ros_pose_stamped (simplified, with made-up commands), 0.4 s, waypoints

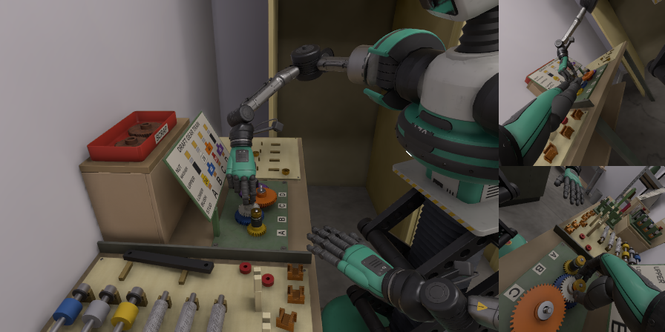R 460 -185 77, 0 0 -100, 17 98 0, 20, tips 15 29 124, 24 62 125, 6 65 125, -10 41 57, -22 41 52. L 318 108 51, 15 -44 -88, -31 83 -47, 30, tips 55 -104 74, 27 -144 97, 4 -153 102, -17 -145 98, -40 -122 85. Base. Camera 578 510 547, -15 -87 -47, -98 19 -3
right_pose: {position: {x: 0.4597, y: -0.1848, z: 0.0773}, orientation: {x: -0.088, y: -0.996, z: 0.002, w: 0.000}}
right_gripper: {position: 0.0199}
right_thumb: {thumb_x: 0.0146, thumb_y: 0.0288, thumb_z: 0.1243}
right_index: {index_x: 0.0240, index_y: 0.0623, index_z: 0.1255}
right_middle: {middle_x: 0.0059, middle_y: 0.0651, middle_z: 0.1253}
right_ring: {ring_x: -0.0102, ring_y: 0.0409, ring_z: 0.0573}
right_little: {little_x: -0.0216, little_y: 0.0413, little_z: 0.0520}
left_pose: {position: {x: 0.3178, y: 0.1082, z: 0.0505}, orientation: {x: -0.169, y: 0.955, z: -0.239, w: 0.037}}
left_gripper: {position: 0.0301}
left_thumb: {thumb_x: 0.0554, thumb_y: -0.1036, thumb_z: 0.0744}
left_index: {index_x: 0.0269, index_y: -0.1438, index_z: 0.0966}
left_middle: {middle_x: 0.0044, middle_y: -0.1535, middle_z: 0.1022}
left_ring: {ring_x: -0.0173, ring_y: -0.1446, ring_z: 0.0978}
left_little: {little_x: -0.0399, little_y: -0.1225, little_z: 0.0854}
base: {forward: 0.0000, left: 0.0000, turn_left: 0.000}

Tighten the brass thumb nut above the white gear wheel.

right_pose: {position: {x: 0.4596, y: -0.1859, z: 0.0748}, orientation: {x: -0.395, y: -0.919, z: 0.004, w: -0.001}}
right_gripper: {position: 0.0054}
right_thumb: {thumb_x: 0.0160, thumb_y: 0.0351, thumb_z: 0.1231}
right_index: {index_x: 0.0229, index_y: 0.0592, index_z: 0.1245}
right_middle: {middle_x: 0.0060, middle_y: 0.0609, middle_z: 0.1243}
right_ring: {ring_x: -0.0100, ring_y: 0.0427, ring_z: 0.0578}
right_little: {little_x: -0.0213, little_y: 0.0412, little_z: 0.0518}
left_pose: {position: {x: 0.3181, y: 0.1083, z: 0.0504}, orientation: {x: -0.169, y: 0.956, z: -0.239, w: 0.037}}
left_gripper: {position: 0.0300}
left_thumb: {thumb_x: 0.0558, thumb_y: -0.1038, thumb_z: 0.0736}
left_index: {index_x: 0.0275, index_y: -0.1429, index_z: 0.0970}
left_middle: {middle_x: 0.0043, middle_y: -0.1528, middle_z: 0.1018}
left_ring: {ring_x: -0.0174, ring_y: -0.1447, ring_z: 0.0977}
